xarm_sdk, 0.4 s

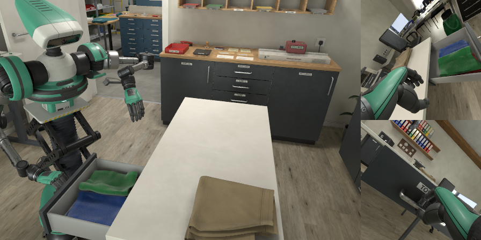R 379 -209 667, 56 26 -78, 70 35 62, 0, tips 16 42 123, 23 49 124, 4 45 123, -12 49 121, -27 57 109. L 450 137 932, 12 6 -99, -83 55 -7, 41, tips 15 -19 124, 21 -74 125, 4 -75 125, -12 -75 122, -27 -77 109. Base. Camera 1334 -597 1520, -55 69 -47, 77 64 2
right.set_servo_cartesian([378.7, -208.7, 667.0, 141.7, 0.6, 116.0])
right.set_gripper_position(0)
right.move_thumb(15.7, 41.8, 123.5)
right.move_index(23.3, 49.2, 123.8)
right.move_middle(3.6, 45.2, 122.8)
right.move_ring(-12.2, 49.0, 121.4)
right.move_little(-27.4, 57.1, 109.2)
left.set_servo_cartesian([450.0, 136.7, 931.6, -176.0, 6.7, -122.9])
left.set_gripper_position(359)
left.move_thumb(15.1, -18.9, 124.5)
left.move_index(20.8, -74.4, 125.3)
left.move_middle(4.0, -74.6, 125.3)
left.move_ring(-12.4, -74.8, 121.7)
left.move_little(-27.5, -76.8, 108.8)
base.move(0.0, 0.0, 0.0)

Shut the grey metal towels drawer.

right.set_servo_cartesian([400.9, -197.4, 669.7, 141.6, 0.4, 115.8])
right.set_gripper_position(4)
right.move_thumb(19.5, 71.1, 108.6)
right.move_index(20.0, 38.0, 118.4)
right.move_middle(4.5, 41.0, 120.1)
right.move_ring(-11.6, 45.7, 120.2)
right.move_little(-26.9, 53.9, 108.4)
left.set_servo_cartesian([449.7, 137.1, 931.6, -175.9, 6.7, -122.9])
left.set_gripper_position(363)
left.move_thumb(15.3, -19.0, 124.5)
left.move_index(21.1, -75.0, 125.8)
left.move_middle(4.0, -75.2, 125.5)
left.move_ring(-12.4, -74.1, 121.7)
left.move_little(-27.8, -76.3, 109.0)
base.move(-0.2, -0.1, 0.0)
